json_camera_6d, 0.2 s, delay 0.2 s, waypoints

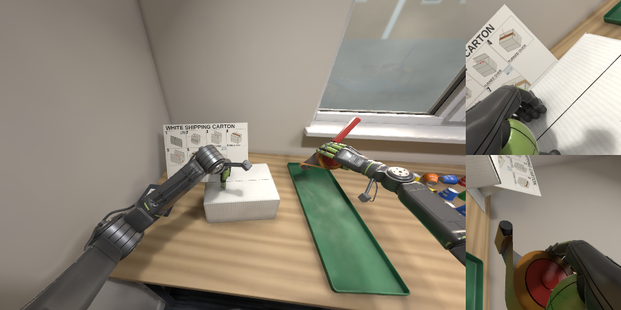R 433 17 687, 2 -5 100, -78 -62 -1, 96, tips 15 -8 123, 22 112 121, 5 108 125, -12 104 122, -28 101 104. L -30 104 631, 1 79 61, -15 61 -78, 57, tips 15 -12 124, 20 -85 125, 4 -83 125, -12 -86 122, -28 -88 109. Base. Head -5 38. Camera 617, 0 -79 -61
{"right": {"position": [0.433, 0.017, 0.687], "rotation": [-0.620, 0.783, 0.049, -0.785, -0.620, -0.015], "gripper": 0.096, "thumb": [0.015, -0.008, 0.123], "index": [0.022, 0.112, 0.121], "middle": [0.005, 0.108, 0.125], "ring": [-0.012, 0.104, 0.122], "little": [-0.028, 0.101, 0.104]}, "left": {"position": [-0.030, 0.104, 0.631], "rotation": [0.988, 0.086, -0.130, -0.155, 0.609, -0.778], "gripper": 0.057, "thumb": [0.015, -0.012, 0.124], "index": [0.020, -0.085, 0.125], "middle": [0.004, -0.083, 0.125], "ring": [-0.012, -0.086, 0.122], "little": [-0.028, -0.088, 0.109]}, "base": [0.000, 0.000, 0.000], "head": [-0.082, 0.659]}

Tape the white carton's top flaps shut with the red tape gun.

{"right": {"position": [0.373, 0.029, 0.656], "rotation": [-0.209, 0.942, 0.263, -0.978, -0.196, -0.076], "gripper": 0.088, "thumb": [0.010, 0.011, 0.124], "index": [0.019, 0.076, 0.128], "middle": [0.005, 0.092, 0.126], "ring": [-0.009, 0.096, 0.124], "little": [-0.028, 0.101, 0.104]}, "left": {"position": [-0.031, 0.114, 0.637], "rotation": [0.988, 0.086, -0.126, -0.153, 0.599, -0.786], "gripper": 0.060, "thumb": [0.015, -0.010, 0.124], "index": [0.021, -0.084, 0.125], "middle": [0.004, -0.085, 0.126], "ring": [-0.012, -0.086, 0.122], "little": [-0.028, -0.088, 0.109]}, "base": [0.000, 0.000, 0.000], "head": [-0.098, 0.659]}
